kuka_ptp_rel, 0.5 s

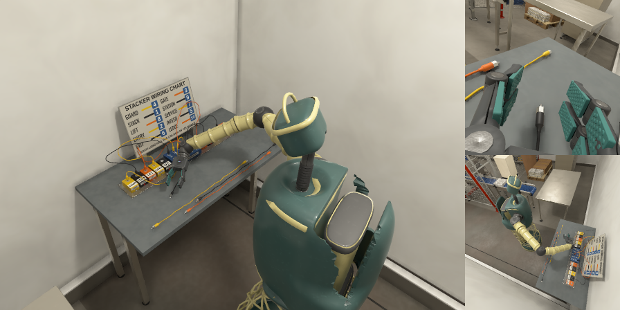R joints 88 40 63 77 -8 -66 69, 786 -113 931, -31 87 -38, 94 33 0, 60. Torso joints 724. Base. Camera -202 829 2212, 42 -65 -63, -83 -55 1

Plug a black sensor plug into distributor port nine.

PTP_REL {A1 -2.32, A2 -3.32, A3 -0.22, A4 -4.78, A5 0.36, A6 -2.52, A7 -2.40}
GRIP(21.8)
